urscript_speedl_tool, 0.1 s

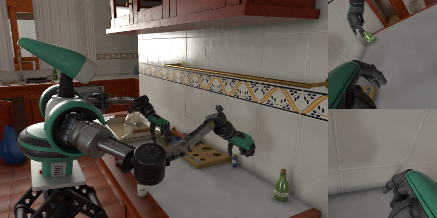R 314 438 1043, 12 90 42, 99 -6 -15, 46, tips 15 4 124, 15 87 125, 6 44 74, -10 40 66, -21 39 60. L -16 452 1219, 11 99 -12, -81 16 56, 55, tips 15 -12 125, 23 -82 125, 6 -82 125, -10 -40 66, -21 -39 59. Base. Camera 591, 0 23 97, 100 1 0

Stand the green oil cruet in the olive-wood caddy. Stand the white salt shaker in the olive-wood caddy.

speedl(in_tool([-0.070, 0.101, -0.028, -0.12, 0.18, 0.30]), a=5) # right
rq_move(195) # right
set_thumb([0.010, 0.134, -0.010]) # right
set_index([0.010, -0.124, -0.010]) # right
set_middle([0.000, 0.000, -0.022]) # right
set_ring([0.000, 0.000, -0.020]) # right
set_little([0.005, 0.000, -0.024]) # right
speedl(in_tool([0.189, -0.066, 0.022, -0.09, 0.01, 0.45]), a=5) # left
rq_move(99) # left
set_thumb([0.000, 0.000, 0.000]) # left
set_index([0.000, 0.000, 0.000]) # left
set_middle([0.000, 0.000, 0.000]) # left
set_ring([0.000, 0.000, 0.000]) # left
set_little([0.000, 0.000, 0.000]) # left
set_base([0.000, 0.000, 0.00])
